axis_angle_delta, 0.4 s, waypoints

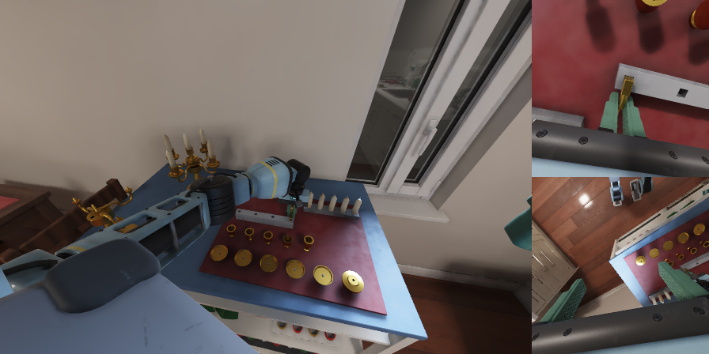R 335 -147 480, 0 0 -100, 0 100 0, 110. L 642 201 36, -5 -1 -100, -32 95 0, 9. Base. Head 30 36. Camera 163 44 591, 70 40 -59, 50 -87 0

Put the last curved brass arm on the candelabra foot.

right position: 0.0 0.0 0.0
left position: -1.1 1.5 3.9; rotation: -0.02 -0.02 1.00 3.0; gripper: 0.0
